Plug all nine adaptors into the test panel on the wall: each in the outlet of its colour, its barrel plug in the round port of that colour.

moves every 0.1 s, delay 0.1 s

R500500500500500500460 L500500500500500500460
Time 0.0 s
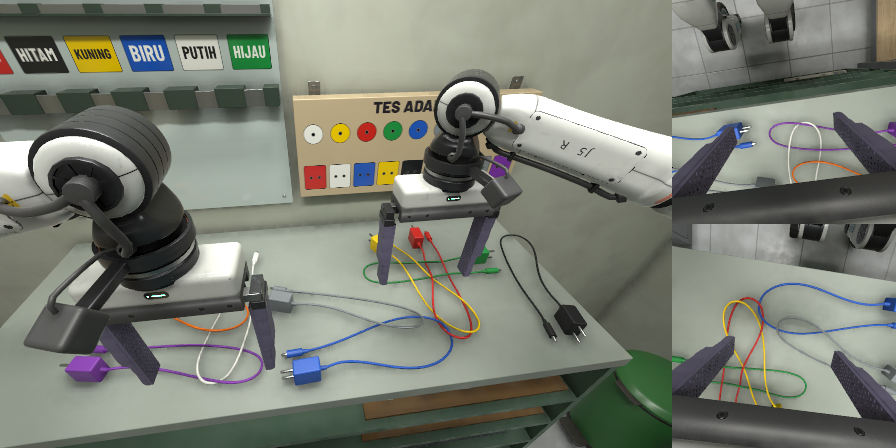C536 R535588332500600500401500486128e599538298 L462588293500600500401500486128e391536273 E493536

R505499501502500500460 L494499502501500500460
R514497503505500501460 L484498506503500500460
R525493507511500501500 L469495511508500501460
R536491510517501502500 L454493517513499502460
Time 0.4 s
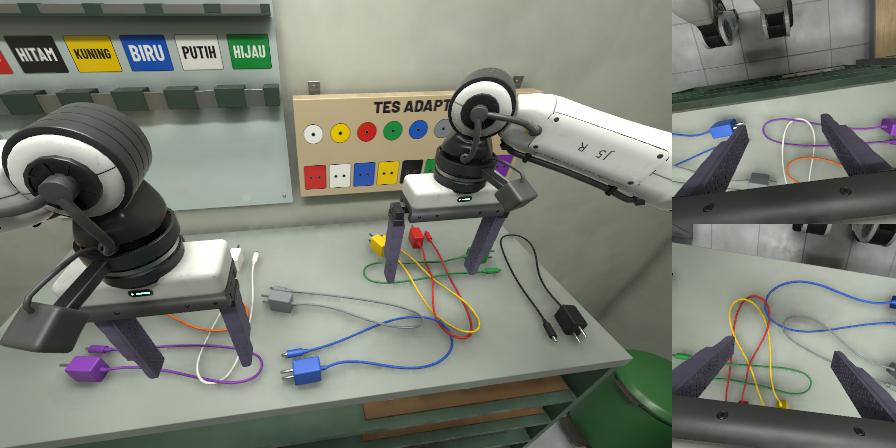C536 R539587333499600506401500486120e602538296 L457587295500600504401500486085e388536270 E493536

R541489512523501503460 L446492521517499503463
R542488513526501503460 L443491523521499504500
R542488513527501503460 L442490523523499504500
R541488512526501503460 L442489523523499504500
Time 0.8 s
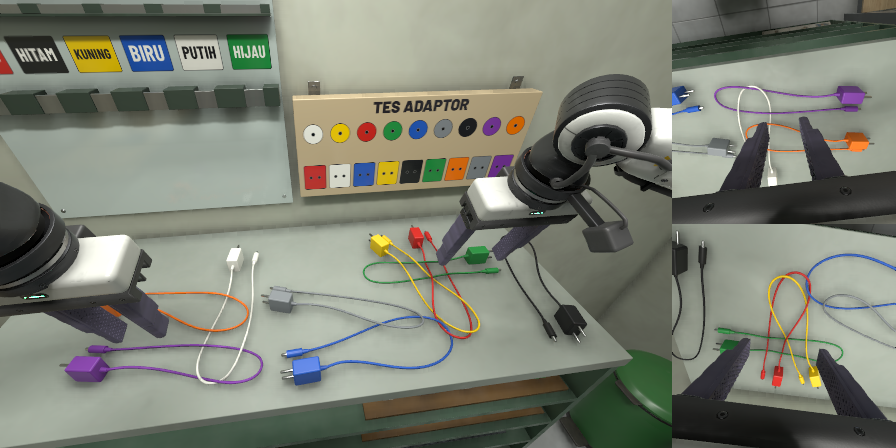C536 R557582339495591540401500488088e621539279 L433583304495595531401500485040e373537252 E493536

R538487510522501502460 L443488523523499504500
R534489508517501501477 L443489522522499504500
R527491506512501501500 L447490519518499503500
R519494504507500501500 L455491516513499502500
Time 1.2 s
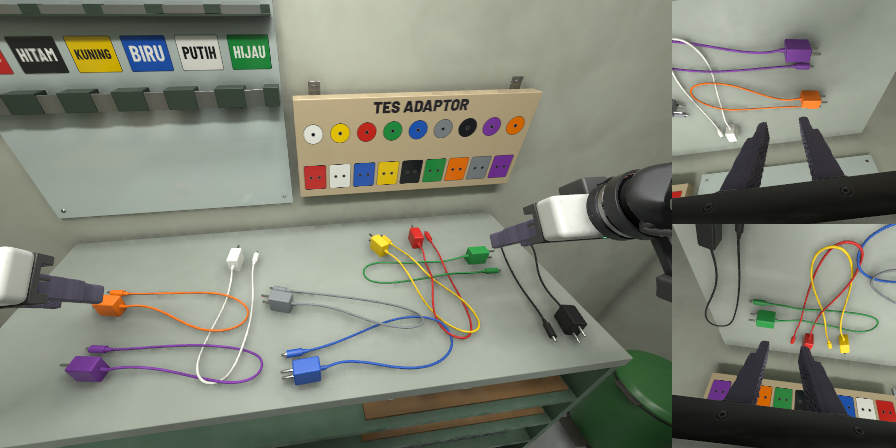C536 R573577343493574566401500489039e634540254 L407579314490579560401500484040e364540223 E493536

R511497503504500501500 L466493513509499502500
R505500502 L477496508506499501500
L487498504
hold
